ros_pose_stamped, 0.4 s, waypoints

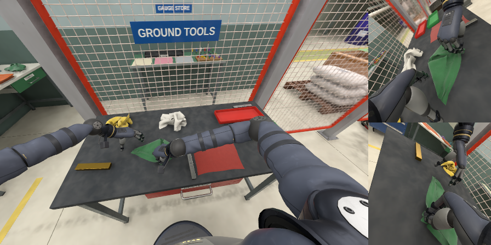R 465 12 866, 1 0 -100, 70 72 1, 0, tips 14 41 125, 22 51 126, 4 49 126, -13 47 122, -28 49 109. L 589 156 903, 1 0 -100, -30 95 0, 96, tips 15 12 123, 21 -106 124, 4 -106 125, -12 -107 121, -28 -105 102. Base. Head -15 45. Camera 128 -21 1479, 68 -18 -71, -26 -97 0
right_pose: {position: {x: 0.4647, y: 0.0123, z: 0.8655}, orientation: {x: 0.376, y: 0.926, z: 0.001, w: 0.005}}
right_gripper: {position: 0.0000}
right_thumb: {thumb_x: 0.0143, thumb_y: 0.0409, thumb_z: 0.1245}
right_index: {index_x: 0.0218, index_y: 0.0505, index_z: 0.1257}
right_middle: {middle_x: 0.0041, middle_y: 0.0488, middle_z: 0.1261}
right_ring: {ring_x: -0.0126, ring_y: 0.0473, ring_z: 0.1220}
right_little: {little_x: -0.0275, little_y: 0.0490, little_z: 0.1091}
left_pose: {position: {x: 0.5891, y: 0.1557, z: 0.9030}, orientation: {x: -0.153, y: 0.988, z: -0.001, w: 0.003}}
left_gripper: {position: 0.0960}
left_thumb: {thumb_x: 0.0148, thumb_y: 0.0120, thumb_z: 0.1230}
left_index: {index_x: 0.0211, index_y: -0.1059, index_z: 0.1241}
left_middle: {middle_x: 0.0038, middle_y: -0.1060, middle_z: 0.1251}
left_ring: {ring_x: -0.0124, ring_y: -0.1067, ring_z: 0.1215}
left_little: {little_x: -0.0277, little_y: -0.1047, little_z: 0.1020}
base: {forward: 0.0000, left: 0.0000, turn_left: 0.000}
head: {pan: -0.260, tilt: 0.786}

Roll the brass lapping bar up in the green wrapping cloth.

right_pose: {position: {x: 0.4637, y: 0.0319, z: 0.8634}, orientation: {x: 0.358, y: 0.934, z: 0.001, w: 0.002}}
right_thumb: {thumb_x: 0.0196, thumb_y: 0.0770, thumb_z: 0.1054}
right_index: {index_x: 0.0187, index_y: 0.0294, index_z: 0.1159}
right_middle: {middle_x: 0.0048, middle_y: 0.0372, middle_z: 0.1196}
right_ring: {ring_x: -0.0126, ring_y: 0.0472, ring_z: 0.1220}
right_little: {little_x: -0.0274, little_y: 0.0490, little_z: 0.1091}
left_pose: {position: {x: 0.5830, y: 0.1807, z: 0.9032}, orientation: {x: -0.171, y: 0.985, z: 0.000, w: 0.001}}
left_thumb: {thumb_x: 0.0149, thumb_y: 0.0118, thumb_z: 0.1234}
left_index: {index_x: 0.0218, index_y: -0.1066, index_z: 0.1240}
left_middle: {middle_x: 0.0037, middle_y: -0.1059, middle_z: 0.1250}
left_ring: {ring_x: -0.0120, ring_y: -0.1062, ring_z: 0.1213}
left_little: {little_x: -0.0276, little_y: -0.1049, little_z: 0.1020}
base: {forward: 0.0000, left: 0.0000, turn_left: -0.027}
head: {pan: -0.259, tilt: 0.787}
